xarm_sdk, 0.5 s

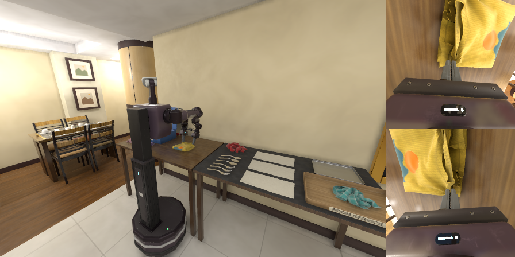R 530 -70 46, -34 14 -93, 94 0 -34, 2. L 539 80 46, -33 -14 -93, -94 0 34, 2. Base. Camera -777 -958 656, 80 54 -26, 55 -83 -3
right.set_servo_cartesian([529.6, -70.4, 46.0, -159.9, -7.7, 87.5])
right.set_gripper_position(15)
left.set_servo_cartesian([539.0, 80.4, 45.8, 160.1, -7.5, -87.2])
left.set_gripper_position(18)
base.move(0.0, 0.0, 0.0)

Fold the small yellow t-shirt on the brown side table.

right.set_servo_cartesian([534.2, -70.6, 41.8, -159.8, -7.7, 87.5])
right.set_gripper_position(0)
left.set_servo_cartesian([543.1, 80.3, 41.4, 159.7, -7.7, -87.2])
left.set_gripper_position(0)
base.move(-0.2, 0.0, 0.0)
